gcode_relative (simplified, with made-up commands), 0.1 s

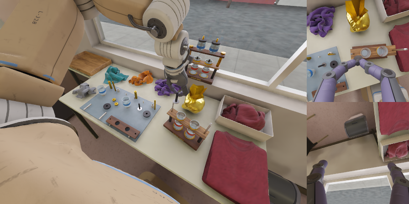R 460 -431 370, 40 -10 -91, 26 97 0, 126, tips 0 -74 146, 0 74 147. L 441 173 286, 34 -5 -94, -17 -99 0, 4, tips 0 10 145, 0 -11 146. Base. Head 36 48. Camera 91 45 627, 54 39 -74, 59 -81 0

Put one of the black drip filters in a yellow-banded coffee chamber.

T1 G91 G1 X0.1 Y-0.6 Z-0.3
T2 G91 G1 X1.1 Y-22.7 Z-9.9 A-0.2 B0.1 C-2.7 S0.0
